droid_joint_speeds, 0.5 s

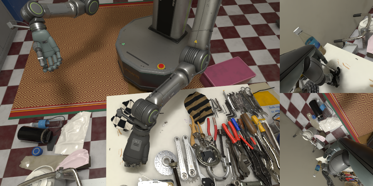R joints 22 10 96 51 -80 134, 692 -113 255, 50 87 0, 0 0 -100, 18, tips 18 38 148, 25 74 149, 5 73 149, -15 75 145, -33 77 130. L joints 22 16 76 0 -64 27, 707 385 60, 0 -1 -100, -93 -37 1, 24, tips 17 -26 148, 18 -84 149, 8 -52 88, -12 -48 79, -25 -47 71. Torso joints 392. Camera 807 519 830, -40 -34 -85, -64 77 -1

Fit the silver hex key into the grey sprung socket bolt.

[0.00, 0.00, 0.00, 0.00, 0.00, 0.00, 0.84, 0.000, 0.000, 0.000, 0.000, 0.000, 0.000, 0.000, 0.000, 0.000, 0.000, 0.000, 0.000, 0.000, 0.000, 0.000, -0.02, -0.02, -0.08, -0.02, 0.09, 0.00, 0.79, 0.000, 0.000, 0.000, 0.000, 0.000, 0.000, 0.000, 0.000, 0.000, 0.000, 0.000, 0.000, 0.000, 0.000, 0.000, -0.001]
